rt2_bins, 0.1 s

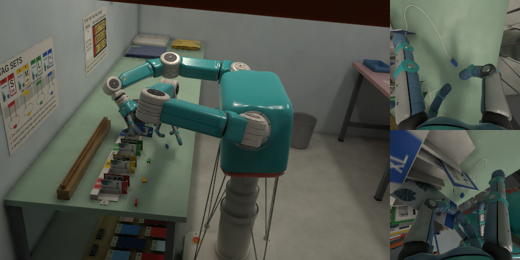R 461 -56 69, -65 23 -73, -75 -1 66, 0, tips 0 -6 111, 84 0 118, 0 6 110, -75 0 122. L 347 -13 63, -2 -2 -100, -77 -63 3, 24, tips 0 19 111, 94 0 111, 0 -19 111, -96 0 108. Base. Camera 227 1302 788, 0 -89 -46, -100 -5 8

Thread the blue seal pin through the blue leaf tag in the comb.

0 128 128 128 128 128 128 255 128 128 128 128 128 128 128 128 128 128 128 128 128 125 127 129 127 120 206 128 128 128 128 128 128 128 128 128 128 128 128 128 128 128
